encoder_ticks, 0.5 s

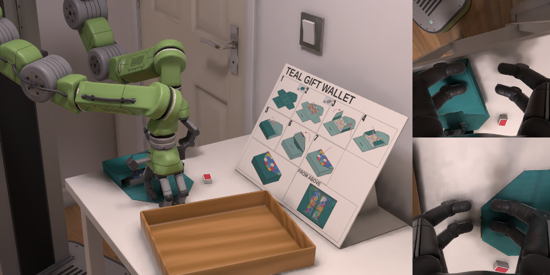R joints -13 22 31 41 142 115 -3, 590 -79 0, 0 0 -100, -93 37 0, 25, tips 18 -21 131, 18 21 131, -18 21 131, -18 -21 130. L joints -12 -11 39 84 123 145 6, 446 115 28, 0 -2 -100, 63 78 -1, 44, tips 18 30 131, 18 -30 131, -18 -30 130, -18 30 131. Torso joints 712. Base. Camera 1469 -1051 747, -56 72 -41, 79 61 -1
1899,2294,2398,2520,3661,3357,2009,25,18,-21,131,18,21,131,-18,21,131,-18,-21,130,1911,1918,2488,3008,3452,3696,2117,44,18,30,131,18,-30,131,-18,-30,130,-18,30,131,712,0,0,2048

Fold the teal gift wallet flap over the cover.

1900,2297,2395,2517,3661,3356,2009,13,18,-15,131,18,13,131,-18,13,131,-18,-13,130,1904,1922,2474,3007,3454,3678,2132,42,18,29,130,18,-28,131,-18,-41,136,-18,30,131,711,0,0,2048
